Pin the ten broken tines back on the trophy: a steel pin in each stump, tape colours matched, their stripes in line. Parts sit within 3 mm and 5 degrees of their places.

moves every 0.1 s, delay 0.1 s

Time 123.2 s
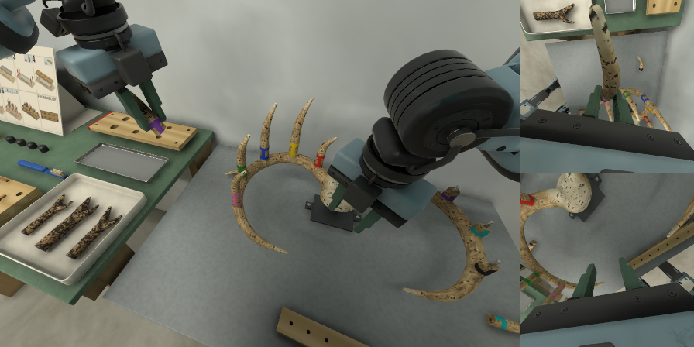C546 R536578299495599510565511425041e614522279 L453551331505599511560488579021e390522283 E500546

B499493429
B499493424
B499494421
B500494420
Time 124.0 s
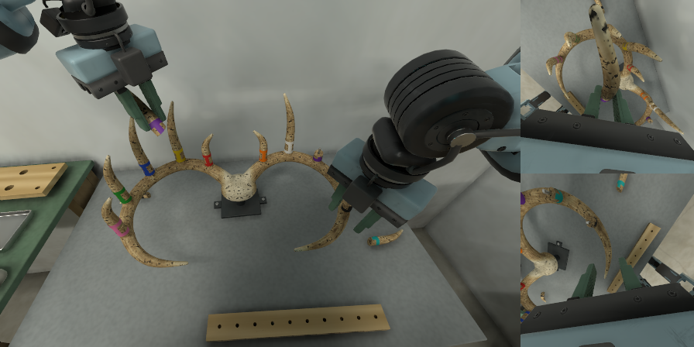C546 R536578299495599510565511425041e614522279 L453551331505599511560488579021e390522283 E500546

B500494438
B500495446
B500496455
B500497465
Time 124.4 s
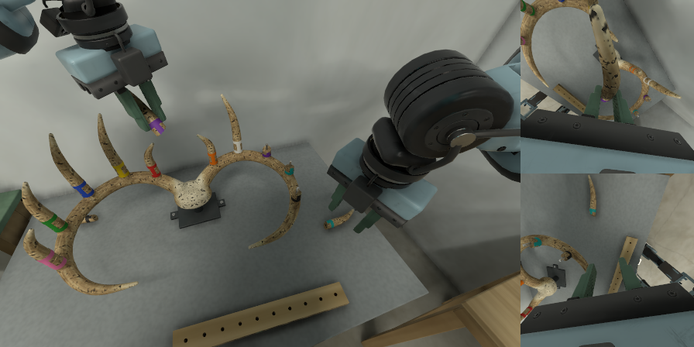C546 R536578299495599510565511425041e614522279 L453551331504599511560488579021e390522283 E500546

B500498476
B500499487
hold
hold
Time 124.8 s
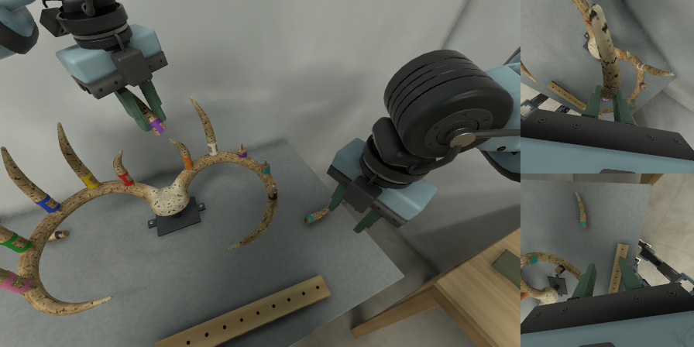C546 R536578299495599510565511425041e614522279 L453551331504599511560488579021e390522283 E500546

hold
hold
hold
R502508506498501503500 L505504504502501502500
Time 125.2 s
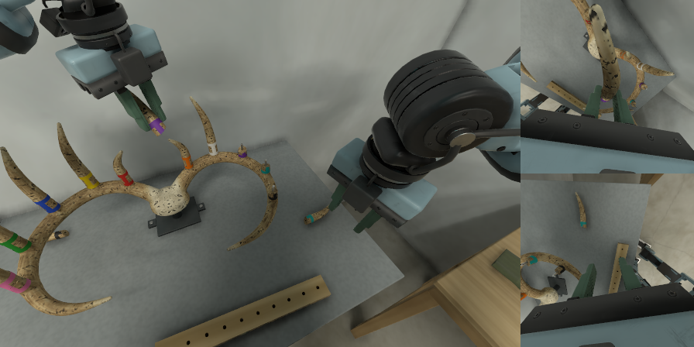C546 R536578299495599510565511425041e614522279 L453551331505599511560488579021e390522283 E500546

R503516512495502506500 L511509509504502505500
R505524519492503510500 L518515514505503509500
R506529523490504512500 L521517518507503510500
R507533525489504513500 L523519520508503511500
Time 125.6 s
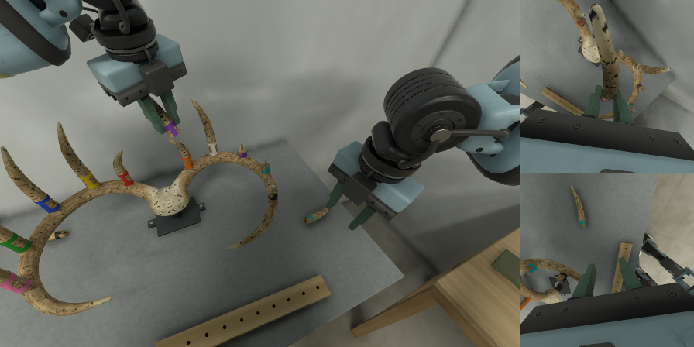C546 R537585305485599502561511421041e617528278 L458555335496598517564489576021e395522286 E500546

R506532525490504513500 L523520520509504512500
R506532525490505514500 L524520520509504512500
R506532525490505514500e502523499 L525520520509504511500
R507531526490504513500 L524519520509504511500
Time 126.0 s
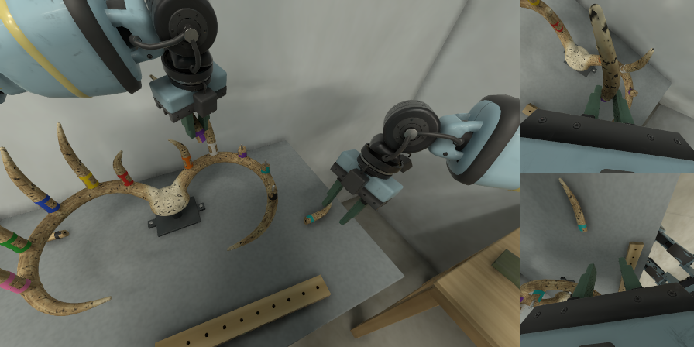C546 R540599316466593488553509416041e621541277 L468564344481594530569491572021e408522293 E500546

R506531526490504513500 L524519520508504512500
R506531526489504514500 L525518520508504512500
R506530526490504514500 L525518520509504511500
R506530525490505513500 L523518519509504511500
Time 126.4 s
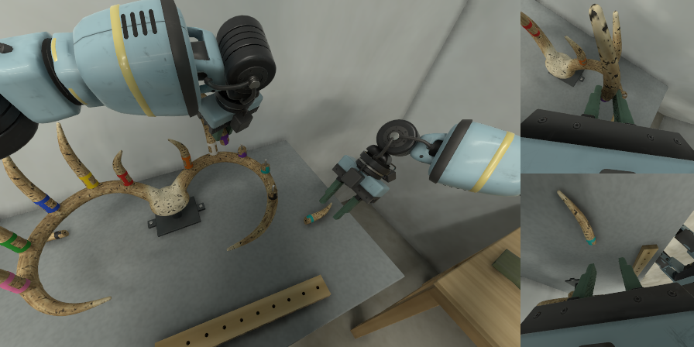C546 R543614328445580475546505411041e616555279 L480573353466583544575496566021e428524298 E500546

R506528523490505512500 L521516517507504510500
R505522519492503510500 L517512513506503508500
R504515514495502506500 L512508509504502505500
R501508507498502503500 L506505504502501503500
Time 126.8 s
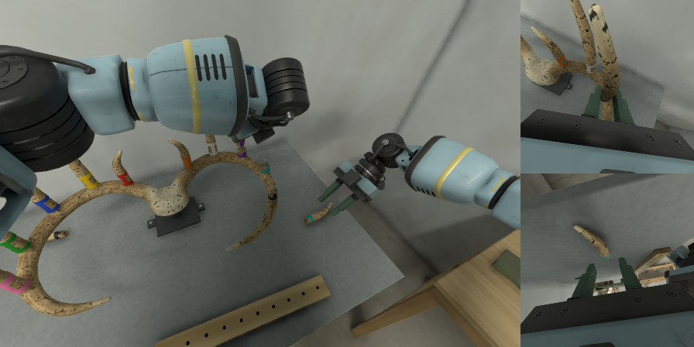C546 R545623335433568470542500409041e609563283 L487578358459575552578500563021e438527299 E500546

R500503502
R500500500
L499499500
hold
